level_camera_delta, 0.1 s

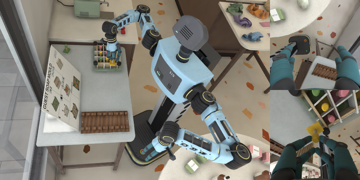R 31 1021 951, 23 96 -15, 51 1 86, 14, tips 18 -13 130, 19 17 131, -19 6 130, -19 -5 130. L 264 981 342, 0 100 0, -89 0 -46, 112, tips 19 66 131, 19 -66 131, -19 -66 131, -19 66 131. Base. Camera 2031, 13 81 57, 99 -16 0

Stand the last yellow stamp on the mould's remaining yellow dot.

R498500579501493499486t500512495i500481491m500483491r500516491 L500500499 B500500500
